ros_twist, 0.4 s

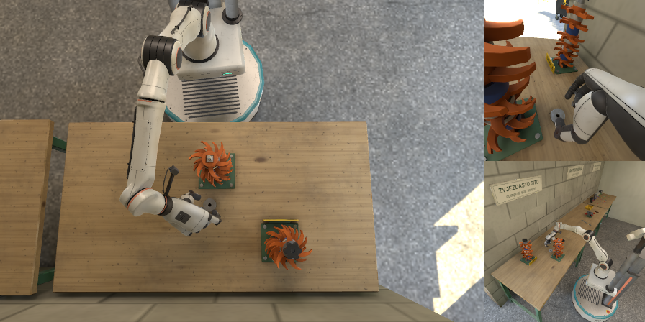R 746 -21 79, -23 23 -95, 75 66 -2, 36, tips 22 27 164, 21 106 165, 9 62 105, -14 57 94, -31 55 84. Base. Camera 800 103 1214, -17 2 -98, 11 99 0

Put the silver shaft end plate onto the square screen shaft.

twist: {linear: {x: 0.005, y: 0.008, z: -0.060}, angular: {x: 0.01, y: -0.01, z: 0.08}}
gripper: {position: 0.035}
thumb: {thumb_x: 0.000, thumb_y: 0.000, thumb_z: 0.000}
index: {index_x: 0.000, index_y: 0.000, index_z: 0.000}
middle: {middle_x: 0.000, middle_y: 0.000, middle_z: 0.000}
ring: {ring_x: 0.000, ring_y: 0.000, ring_z: 0.000}
little: {little_x: 0.000, little_y: 0.000, little_z: 0.000}
cmd_vel: {linear: {x: 0.000, y: 0.000}, angular: {z: 0.000}}
